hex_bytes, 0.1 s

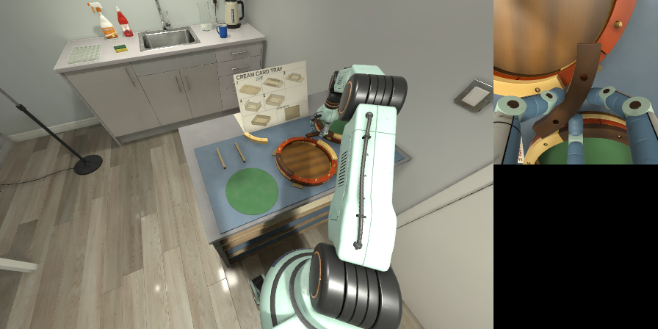R 361 604 658, 0 100 -1, 2 1 100, 28, tips 0 -23 147, 19 11 147, -19 11 146. Base. Head -22 53. Camera 696, 0 80 60, 100 0 0

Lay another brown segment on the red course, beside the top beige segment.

8CA8428158037FA851D44800800800800800800800800800800800800800800
